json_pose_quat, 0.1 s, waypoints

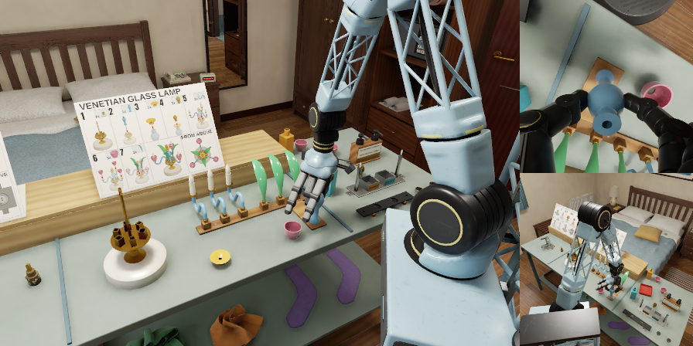R 357 -316 952, 1 3 -100, 35 94 3, 39, tips 0 -33 175, 30 120 161, 0 29 177, -30 120 161. Base. Camera 283 652 1651, 22 -81 -54, -96 -27 1
{"arm": {"position": [0.357, -0.316, 0.952], "rotation": [0.001, 0.180, 0.984, 0.013], "gripper": 0.039, "thumb": [0.000, -0.033, 0.175], "index": [0.030, 0.120, 0.161], "middle": [0.000, 0.029, 0.177], "ring": [-0.030, 0.120, 0.161]}, "base": [0.000, 0.000, 0.000]}

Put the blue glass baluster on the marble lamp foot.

{"arm": {"position": [0.357, -0.316, 0.959], "rotation": [0.005, 0.180, 0.983, 0.018], "gripper": 0.024, "thumb": [0.000, -0.013, 0.169], "index": [0.030, 0.112, 0.167], "middle": [0.000, -0.001, 0.166], "ring": [-0.030, 0.112, 0.167]}, "base": [0.000, 0.000, -0.001]}
